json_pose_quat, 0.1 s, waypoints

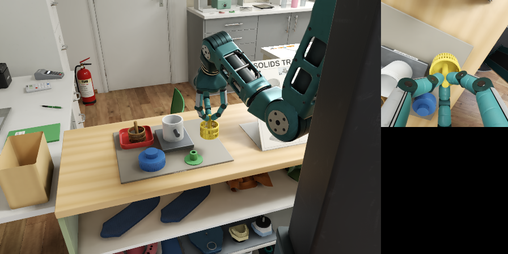R 415 214 1006, 0 0 -100, -97 -22 0, 6, tips 0 -10 152, 11 6 152, -10 6 152. Camera -411 241 1442, 86 3 -50, 3 -100 -2
{"arm": {"position": [0.415, 0.214, 1.006], "rotation": [0.002, -0.782, 0.623, -0.001], "gripper": 0.006, "thumb": [0.000, -0.010, 0.152], "index": [0.011, 0.006, 0.152], "middle": [-0.010, 0.006, 0.152]}}

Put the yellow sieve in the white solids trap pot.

{"arm": {"position": [0.472, 0.315, 1.046], "rotation": [0.004, -0.780, 0.626, 0.001], "gripper": 0.000, "thumb": [0.000, 0.001, 0.147], "index": [-0.003, -0.001, 0.144], "middle": [0.003, -0.002, 0.145]}}
